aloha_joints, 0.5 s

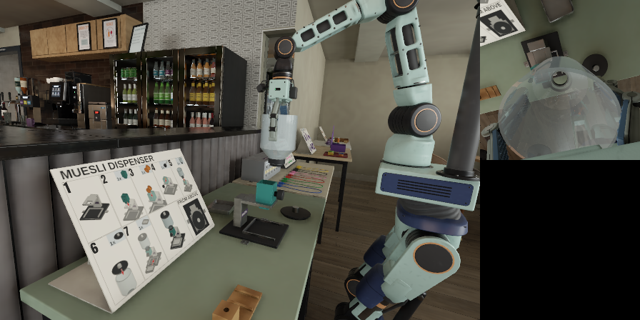R joints -35 13 -6 107 2 61 19, 407 211 327, -1 0 -100, 16 -99 0, 118. Torso joints 393. Base. Camera 82 965 383, 52 -83 -17, -84 -54 5
[-0.603, 0.228, -0.106, 1.860, 0.028, 1.066, 0.323, 0.85, 0.393, 0.000, 0.000, 0.000]

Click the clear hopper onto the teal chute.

[-0.703, 0.352, -0.111, 1.807, 0.058, 0.989, 0.404, 0.72, 0.392, 0.000, 0.000, 0.000]
